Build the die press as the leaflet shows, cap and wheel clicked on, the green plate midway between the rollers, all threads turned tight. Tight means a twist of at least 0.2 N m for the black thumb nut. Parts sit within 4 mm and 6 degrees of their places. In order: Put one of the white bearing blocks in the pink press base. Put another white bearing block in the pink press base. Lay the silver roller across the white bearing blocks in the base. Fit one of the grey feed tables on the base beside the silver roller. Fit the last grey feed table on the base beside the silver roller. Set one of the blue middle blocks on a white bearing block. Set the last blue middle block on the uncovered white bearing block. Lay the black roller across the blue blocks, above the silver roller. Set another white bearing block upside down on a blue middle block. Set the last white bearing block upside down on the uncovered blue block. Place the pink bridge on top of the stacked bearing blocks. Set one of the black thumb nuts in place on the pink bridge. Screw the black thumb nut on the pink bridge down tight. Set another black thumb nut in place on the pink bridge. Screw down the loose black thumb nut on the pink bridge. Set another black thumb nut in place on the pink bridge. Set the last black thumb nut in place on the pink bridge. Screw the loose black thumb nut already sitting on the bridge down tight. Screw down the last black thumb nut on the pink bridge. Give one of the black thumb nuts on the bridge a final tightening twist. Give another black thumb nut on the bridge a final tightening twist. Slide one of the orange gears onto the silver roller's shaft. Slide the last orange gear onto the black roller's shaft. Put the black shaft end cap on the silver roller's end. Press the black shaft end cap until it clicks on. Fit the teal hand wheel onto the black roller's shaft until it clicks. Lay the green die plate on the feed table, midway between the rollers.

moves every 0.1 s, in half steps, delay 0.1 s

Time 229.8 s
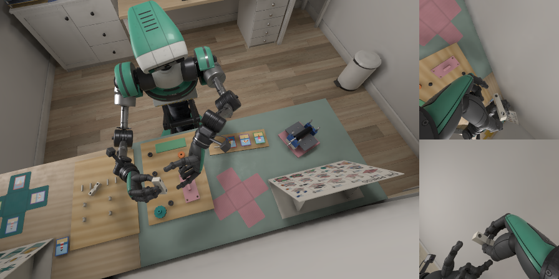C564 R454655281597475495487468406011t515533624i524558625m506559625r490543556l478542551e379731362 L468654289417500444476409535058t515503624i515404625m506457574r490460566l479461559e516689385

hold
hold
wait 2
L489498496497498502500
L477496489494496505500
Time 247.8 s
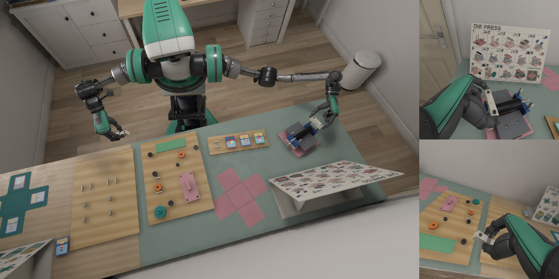C564 R390700353532595501504500400011t515534624i524560625m507560625r490543556l478542551e327708425 L629716376447577465446502584043t514492624i515414625m506455563r490457556l478458551e575717448

L500508500
L500510500
L500508500
hold
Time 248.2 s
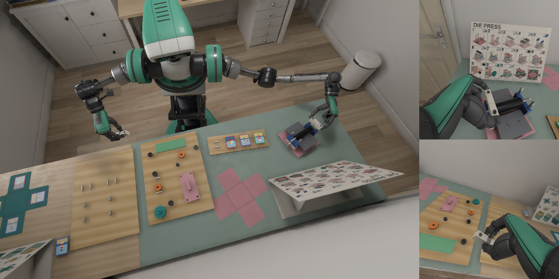C564 R390700353532595501504500400011t516534624i524560625m507560625r490543556l478542551e327708425 L630718376448577465446502584043t515493624i515414625m506455563r490457556l478458551e575718448

L500500503
hold
L500500500
hold
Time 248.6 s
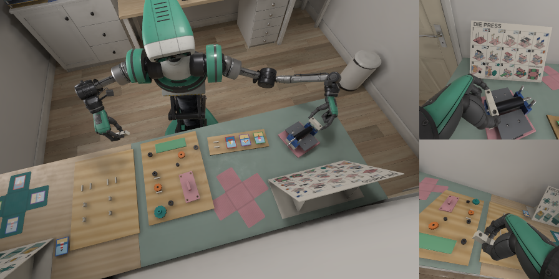C564 R390700353532595501504500400011t516534624i524560625m507560625r490543556l478542551e327708425 L630719376448577465446502584043t515493624i515414625m506455563r490457556l478458551e575718448

hold
Rt502519493
hold
hold
L500510500
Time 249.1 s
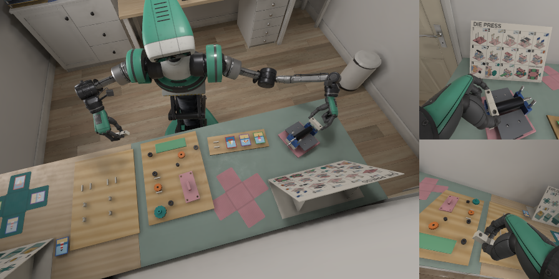C564 R390700353532595501504500400011t516534624i524560625m507560625r490543556l478542551e327708425 L630719376448577465446502584043t515493624i515414625m506455563r490457556l478458551e575718448

L500522500502500499500
L498532501500500497500
L498536501500500497500
L500528500
